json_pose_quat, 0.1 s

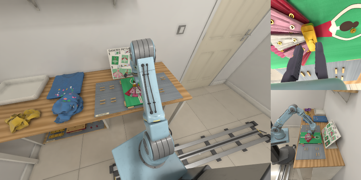R 565 -174 80, -1 -1 -100, 97 -26 0, 25. Base. Camera 9 146 665, 59 -33 -73, -49 -87 0
{"arm": {"position": [0.565, -0.174, 0.080], "rotation": [0.002, 0.793, 0.609, -0.006], "gripper": 0.025}, "base": [0.000, 0.000, 0.000]}

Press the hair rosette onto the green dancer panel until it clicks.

{"arm": {"position": [0.538, -0.194, 0.082], "gripper": 0.028}}
